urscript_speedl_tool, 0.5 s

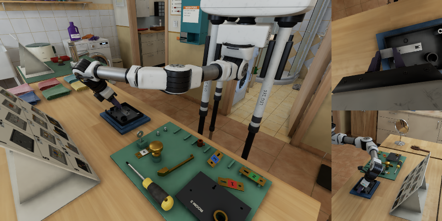R -240 395 699, 34 88 33, 69 0 -72, 33. Base. Camera 435, 0 52 85, 100 1 0

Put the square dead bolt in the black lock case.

speedl(in_tool([0.000, 0.000, 0.001, 0.00, 0.00, 0.00]), a=5)
rq_move(145)
set_base([0.000, 0.000, 0.000])
